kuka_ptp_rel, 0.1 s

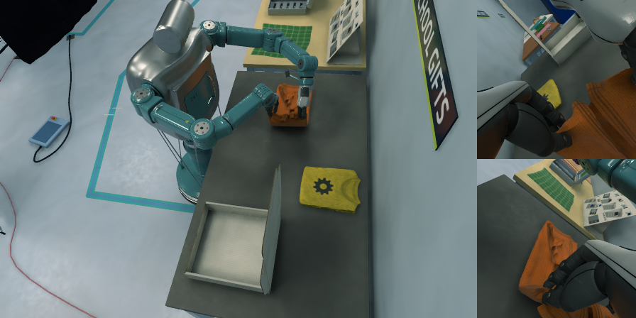R joints 93 9 -84 81 96 -64 -25, 478 83 146, 1 -6 -100, -6 100 -6, 0, tips 15 36 125, 22 50 125, 4 51 125. L joints 83 32 -66 73 94 -65 -34, 609 122 146, 3 -5 -100, -37 93 -6, 4, tips 15 -33 125, 22 -52 126, 5 -52 126. Torso joints 263. Base. Camera 972 -782 1230, -38 43 -82, 86 50 -13

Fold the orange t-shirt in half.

R: PTP_REL {A1 0.04, A2 -0.09, A3 0.00, A4 0.12, A5 -0.09, A6 0.01, A7 0.23}
L: PTP_REL {A1 -0.02, A2 0.28, A3 0.05, A4 0.38, A5 0.03, A6 -0.04, A7 0.13}
L: GRIP(0.0)
